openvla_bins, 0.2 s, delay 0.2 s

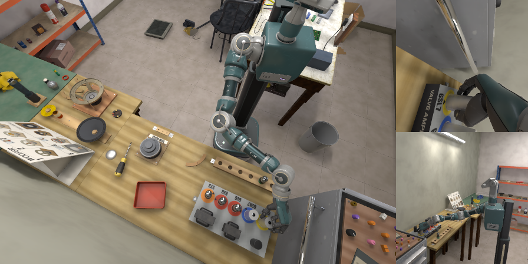R 288 370 728, -51 69 51, 58 72 -39, 31, tips 12 20 124, 24 65 125, 6 68 124, -10 43 55, -22 42 51. Base. Camera 891, 1 -44 -90

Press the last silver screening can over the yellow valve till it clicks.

129 127 127 128 128 128 46 127 125 128 129 129 128 128 130 128 128 128 128 128 128 128 128 128 128
